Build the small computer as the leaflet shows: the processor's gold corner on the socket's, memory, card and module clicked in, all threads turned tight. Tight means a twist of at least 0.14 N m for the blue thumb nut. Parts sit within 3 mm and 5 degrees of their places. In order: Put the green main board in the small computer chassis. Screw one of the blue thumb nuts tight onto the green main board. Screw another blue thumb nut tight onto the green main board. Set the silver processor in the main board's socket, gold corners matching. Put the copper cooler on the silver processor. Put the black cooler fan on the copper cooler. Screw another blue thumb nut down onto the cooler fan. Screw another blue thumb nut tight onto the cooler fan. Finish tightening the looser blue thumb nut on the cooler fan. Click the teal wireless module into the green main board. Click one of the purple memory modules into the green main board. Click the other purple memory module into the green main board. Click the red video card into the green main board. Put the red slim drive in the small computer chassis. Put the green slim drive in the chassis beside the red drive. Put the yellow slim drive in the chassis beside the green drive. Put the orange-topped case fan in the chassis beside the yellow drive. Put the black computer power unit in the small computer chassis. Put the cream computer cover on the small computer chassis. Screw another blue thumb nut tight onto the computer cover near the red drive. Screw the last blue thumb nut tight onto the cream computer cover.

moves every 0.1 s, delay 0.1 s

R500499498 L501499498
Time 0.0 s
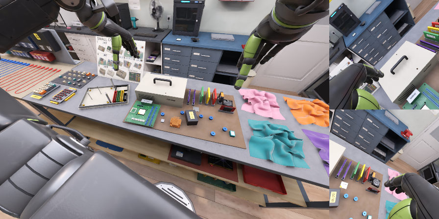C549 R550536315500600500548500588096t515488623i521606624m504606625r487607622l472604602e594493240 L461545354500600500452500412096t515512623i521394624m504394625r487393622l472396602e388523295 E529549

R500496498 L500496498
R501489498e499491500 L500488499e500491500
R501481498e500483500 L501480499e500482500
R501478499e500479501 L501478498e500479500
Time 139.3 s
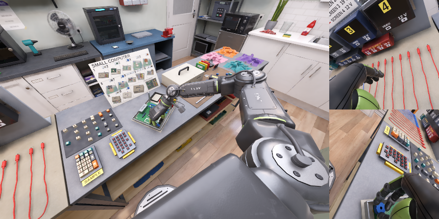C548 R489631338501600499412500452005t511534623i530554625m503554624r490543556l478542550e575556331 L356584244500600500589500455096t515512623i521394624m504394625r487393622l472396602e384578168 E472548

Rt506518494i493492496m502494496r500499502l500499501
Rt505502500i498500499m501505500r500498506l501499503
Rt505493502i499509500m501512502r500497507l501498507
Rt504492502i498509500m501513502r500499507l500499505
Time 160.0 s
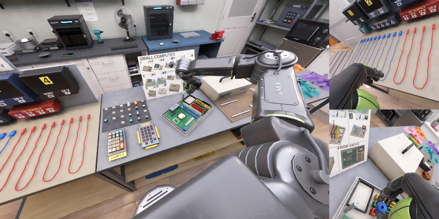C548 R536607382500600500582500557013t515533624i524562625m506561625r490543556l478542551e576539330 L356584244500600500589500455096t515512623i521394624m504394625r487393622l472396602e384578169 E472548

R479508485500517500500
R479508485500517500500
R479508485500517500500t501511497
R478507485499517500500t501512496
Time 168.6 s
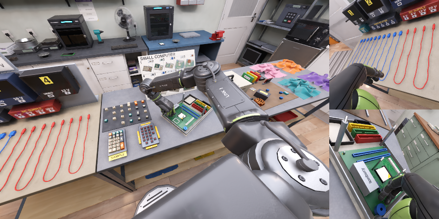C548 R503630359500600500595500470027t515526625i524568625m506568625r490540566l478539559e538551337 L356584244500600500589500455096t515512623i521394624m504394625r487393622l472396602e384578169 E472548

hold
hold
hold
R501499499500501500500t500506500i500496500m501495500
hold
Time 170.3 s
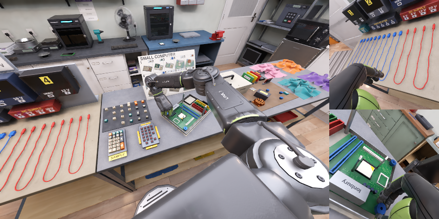C548 R502631358501600500552499415012t514530624i524559625m506556625r490540563l479540556e540557336 L356584243500600500589500455096t515512623i521394624m504394625r487393622l472396602e384578168 E472548

R502499498500546501500r500500497l500500498
R502499499500546500500t503518495r500500497l500500498e526500500
R501499499500546500500
R501499499501546500500t505519494i499492497r500501497l500501498
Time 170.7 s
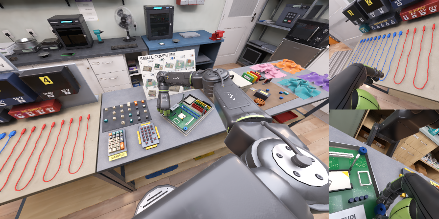C548 R502631358501600500483500401012t513529624i524558625m507555625r491540559l479540554e551557336 L356584243501600500589500455096t515512623i521394624m504394625r487393622l472396602e384578168 E472548

R502499500501545501500
R502499500500546501500
R502499499500546501500i498492497r499501499l500501498
R502499499500545501500
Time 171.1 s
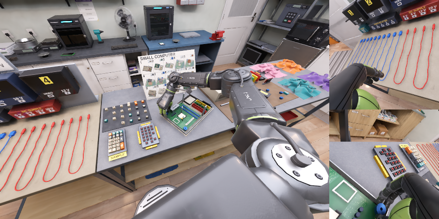C548 R501631359501600500424501435012t514530624i525558625m507556625r490541557l478541552e569556332 L356584243501600500589499455096t515512623i521394624m504394625r487393622l472396602e384578168 E472548

R502499498500540500500
R502499498500533500500t505518495m499492496r500502499
R501499498501519501500
R501498497
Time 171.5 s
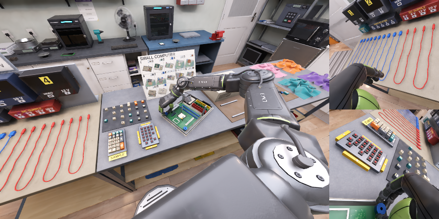C548 R501631359501600499402500478012t514530624i524558625m506556625r490543556l478542551e580554328 L356584243500600500589500455096t515512623i521394624m504394625r487393622l472396602e384578168 E472548

hold
R501499497
Rt504514496i498493497m500494497
Rt501505499i499498499m500498499
R501499497500496500500t500499500i500501500m500501500
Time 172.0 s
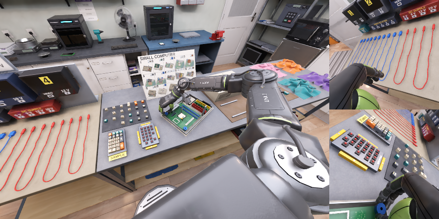C548 R501631359500600499402500479012t514530624i524559625m506556625r490543556l478542551e581554328 L356584243500600500589500455096t515512623i521394624m504394625r487393622l472396602e384578168 E472548

R501499497500486500500t500497500i500503500m500503500
R501499497500475499500t501495500i500505500m500505500
R501500497501464499500t501493500i500508500m500512500r500498504l500499504
R501500498501456500500t501497500m500512499r500499503l500499503e462504514
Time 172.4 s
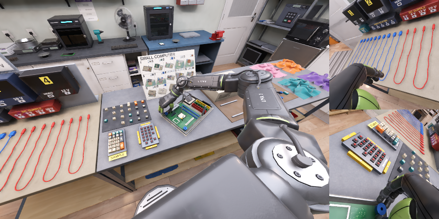C548 R502631359501600499411501454021t514526625i524563625m506561626r490543556l478542551e573556331 L356584244500600500589500455096t515512623i521394624m504394625r487393622l472396602e384578169 E472548

R501499499500454500500t501501500i500503500m500507500r500498507l501498506
R501499499500453500500m500502500r500499504l500499503
R501499499500453500500m500498500r500500504l500500503
R501499499500453499500t500501500r500500502l500500502
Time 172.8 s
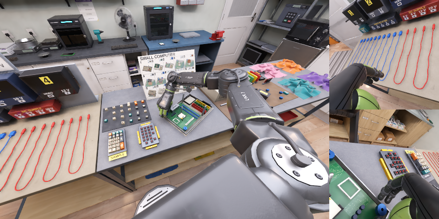C548 R502631358500600500463500407029t515525625i524568625m506570625r490541563l478540557e555558336 L356584244500600500589500455096t515512623i521394624m504394625r487393622l472396602e384578168 E472548

R502499499501453499500r500499503
R502499499501453500500r500500502
R502499500501453500500r500500502l501500501
R502499500501453499500r500500501
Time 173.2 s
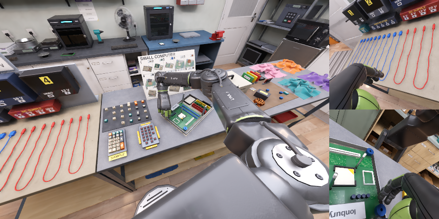C548 R502631358500600500532500405027t515525625i524568625m506568625r490541566l478539558e542557336 L356584243500600500589500455096t515512623i521394624m504394625r487393622l472396602e384578168 E472548

R501499500501453499500
R501499500500454499500e488489500
R502499500500460499500
R502499500500468500500
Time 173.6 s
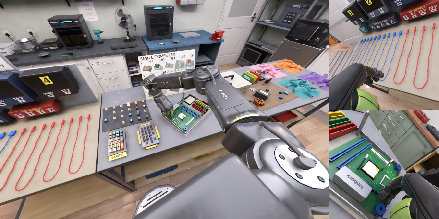C548 R502631358500600500586499449027t515525625i524568625m506568625r490540566l479540559e538553336 L356584243501600500589499455096t515512623i521394624m504394625r487393622l472396602e384578169 E472548

R502499500500481500500
hold
hold
hold
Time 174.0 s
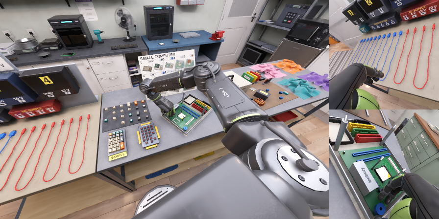C548 R503630359501600500596499471027t515525625i524568625m506568625r490540566l479540559e538551337 L356584244500600500589500455096t515512623i521394624m504394625r487393622l472396602e384578169 E472548

Rt500506500i499495500m500495500
R502500500500501501500
R502500500500502501500t500505500i500495500m500495500
R502499500500502500500t500500499i500495500m500495500
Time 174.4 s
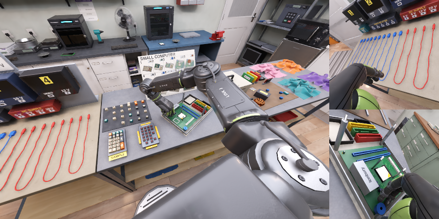C548 R503631359500600500595500469019t515528625i524563625m506564625r490540566l479540559e538551337 L356584244501600500589500455096t515512623i521394624m504394625r487393622l472396602e384578169 E472548

Ri500495500m500495500
R502500499500501500500i500495500m500495500
R502499499500502500500i500499500m500495500
R501499500500504500500m500495500
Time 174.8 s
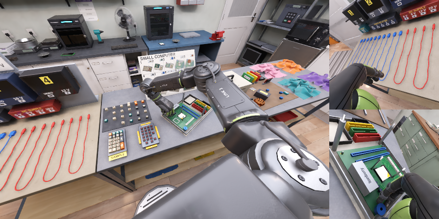C548 R503631359500600499594499467016t515527624i524559626m506558625r490540566l479540559e538552336 L356584244500600500589500455096t515512623i521394624m504394625r487393622l472396602e384578169 E472548

R501499500500513500500t500501500m501497500
R501499499501523500500t501507499i499495499m500498498r500500499
R500499499501534500500t501512498i499493498m500496497r500500497l500500497
R500500499500543501500
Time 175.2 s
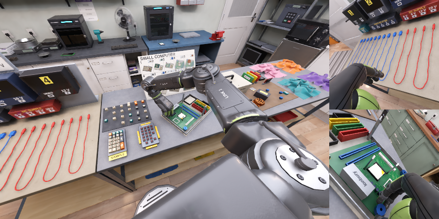C548 R503630359501600500578499437014t514528624i524558626m506557625r490540565l479540558e538554336 L356584244501600500589500455096t515512623i521394624m504394625r487393622l472396602e384578169 E472548

R501499499500545501500t502512497i499493498m500495498r500500497
R501499499500546500500t503513496i498492497m500494497r500500497l501501498
R501499500500546500500t504515496i498492497m499493497r500500497l501501498
R501499500500545501500t504516495i498491496r500500497l500501498e526502500
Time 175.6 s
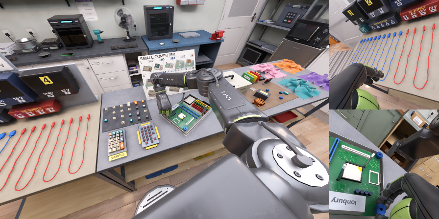C548 R502631358501600500519500402013t514529624i524558626m506556625r490540561l479540555e544558336 L356584243501600500589500455096t515512623i521394624m504394625r487393622l472396602e384578168 E472548

R501499500500546501500i498491497r500500497l500500498
R501499500500546501500l500500498
R501499500500546501500r500501497l500501498
R502499499501546500500
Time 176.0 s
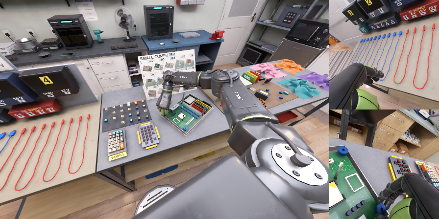C548 R502631359501600499451500413012t514530624i524558626m506556625r490541558l479541552e560558335 L356584243501600500589499455096t515512623i521394624m504394625r487393622l472396602e384578168 E472548

R502499499501546500500
R502499500500544501500i498490496r499501499l500500499e538490488
R502499499500540501500
R502499499501533501500
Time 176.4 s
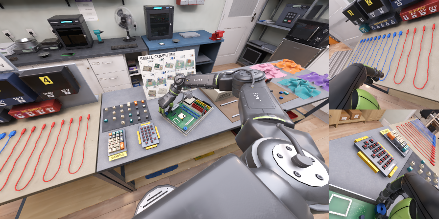C548 R502631359501600499407501462012t514530624i524558626m505556625r490542556l478542551e577554330 L356584243500600500589500455096t515512623i521394624m504394625r487393622l472396602e384578168 E472548

R501499499501518501500r500501499
R501499498501506500500
hold
R502499499500499500500
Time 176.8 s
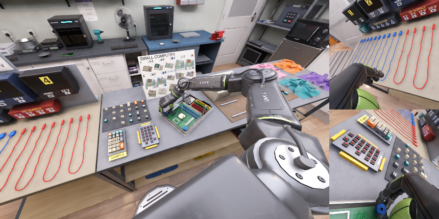C548 R501631359501600499402500479012t514530624i524558625m505556625r490543556l478542551e580553328 L356584244500600500589500455096t515512623i521394624m504394625r487393622l472396602e384578168 E472548

hold
hold
Rt503511497i498492497m500494497
R502499498500497500500t501504499i499497499m500498499
R502499498500487500500t500499500i500501500m500501500
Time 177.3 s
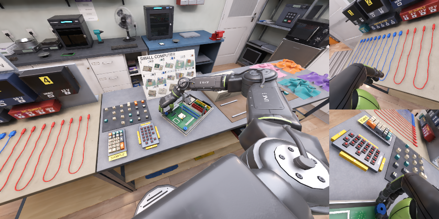C548 R502631359500600499403500477013t514530624i524558626m506557625r490543556l478542551e580553328 L356584243500600500589500455096t515512623i521394624m504394625r487393622l472396602e384578168 E472548

R501499498501475499500t500497500i500503500m500503500
R501499498501464499500t500495500i500505500m500505500
R501500498500457500500t501493500i500509499m500511499r500500503l500500503
R501500498499454500500t501497501i500507500m501511500r500499504l500499503
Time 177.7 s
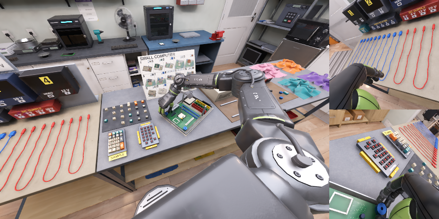C548 R502631359501600500426500432024t514525624i524564625m505563625r490542556l478541551e569556333 L356584244500600500589500455096t515512623i521394624m504394625r487393622l472396602e384578169 E472548

R501499499500454500500t501501501m501506500r500498507l501498506
R501499499500453500500i499501500m501500500r500499504l500499504
R501499499501453499500m500498500r500500504
R501499499501453499500r500500502l500500502
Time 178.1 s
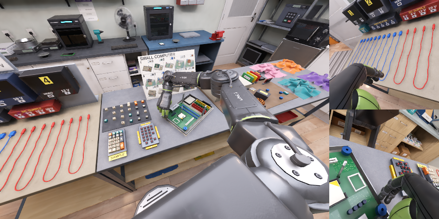C548 R502631358500600500488500401028t515525625i524568625m506569625r490541563l478540557e551558336 L356584244500600500589500455096t515512623i521394624m504394625r487393622l472396602e384578168 E472548

R501499499500453500500r500500502
R502499500500453499500r500500502
R502499501501454499500l501500501e477491500
R502499500501454500500r500499501
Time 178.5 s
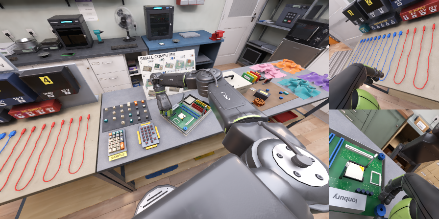C548 R503631359500600499556499417027t515525625i523568625m506568625r490541565l478540559e539556336 L356584243500600500589500455096t515512623i521394624m504394625r487393622l472396602e384578168 E472548

R502499500501454500500
R502499500500460500500l500499501
R501499500500467500500
R501500500500481500500
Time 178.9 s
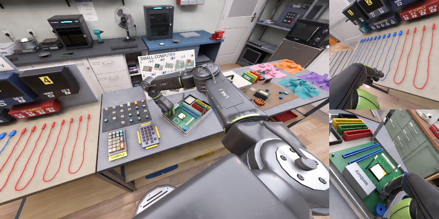C548 R503631359500600499594500465027t515526625i523568625m506568625r490540566l479539560e538552337 L356584244501600500589500455096t515512623i521394624m504394625r487393622l472396602e384578169 E472548

hold
R501499500
hold
hold
Rt500500499
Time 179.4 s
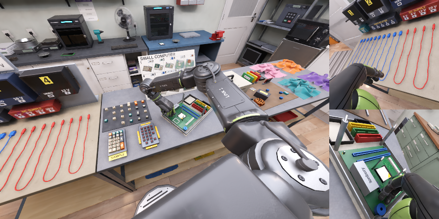C548 R503631359500600499595500470027t515526624i523568625m506568625r490540566l479539560e538552336 L356584244500600500589500455096t515512623i521394624m504394625r487393622l472396602e384578169 E472548

hold
R502499500
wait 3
Rt500503500i500496500m500495500
R501499500501501500500
Ri500496500m500495500
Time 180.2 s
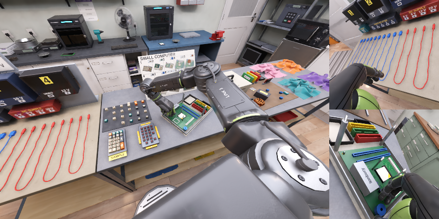C548 R503631359500600499595500469024t515527624i523566625m506566625r490540566l479539560e538552336 L356584244500600500589500455096t515512623i521394624m504394625r487393622l472396602e384578169 E472548

R502499499500501500500t500498500i500496500m500495500
R502499499500502500500i500496500m500495500
Ri500496500m500495500
R501500500500501500500i500495500m500495500
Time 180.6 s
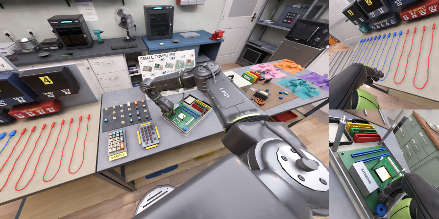C548 R503630359500600500594500467019t515526624i523561625m506559625r490540566l479539560e538552336 L356584244501600500589500455096t515512623i521394624m504394625r487393622l472396602e384578169 E472548

R501500499500503500500i500496500m500497500
R501499499500513500500i500495500m500500499
R501499500500524501500t500501500i500499500m500498499
R500499499500534501500t501508499i499497499m500495498r500500499l500501499
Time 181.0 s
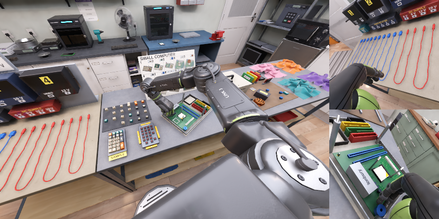C548 R503630359501600500589499454017t515525624i524557626m506558625r490540566l479539560e538553336 L356584244500600500589500455096t515512623i521394624m504394625r487393622l472396602e384578169 E472548

R500499499500542500500t501513497i499495497m500492497r500500497l501500497
R500499499500546500500l501500497
R500499499500546501500t501512497i499493497r500500497l501501497
R501499500500545501500t501513497m499491496r500500497l501501497
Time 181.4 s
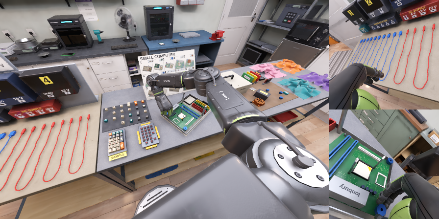C548 R503631359501600500543500410014t515528624i524557625m507557625r490540563l479539557e542558336 L356584244500600500589500455096t515512623i521394624m504394625r487393622l472396602e384578169 E472548

R501499500500545500500t501511497m499492496r500500497e524500500
R501499500500546500500t501510497i498494498r500500497l500500498
R501499500500546500500t502512497i498493498r500500497l500500498
R501499501501545501500t502514496m499491496l500500498
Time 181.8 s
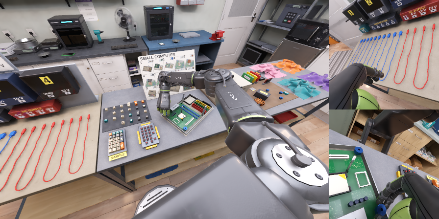C548 R502631359501600499475500403014t515528624i524557625m506557625r490540560l479540554e556558336 L356584244501600500589500455096t515512623i521394624m504394625r487393622l472396602e384578169 E472548

R502499501501545501500i498492497r500501498l500501498
R502499501500546501500t501514496
R502499501500545500500i498491497l500501499
R502499501501541500500r499501499l500501499
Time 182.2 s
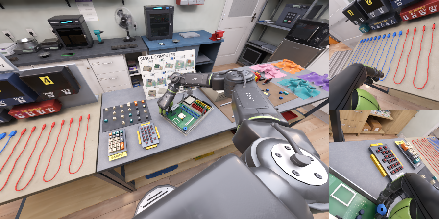C548 R502631359501600499418500442013t515529624i523558625m506557625r490541557l479541552e574556331 L356584244501600500589499455096t515512623i521394624m504394625r487393622l472396602e384578169 E472548

R502499500501533501500
R502499500501518501500
R502499500501505500500t500513496r500502499
hold
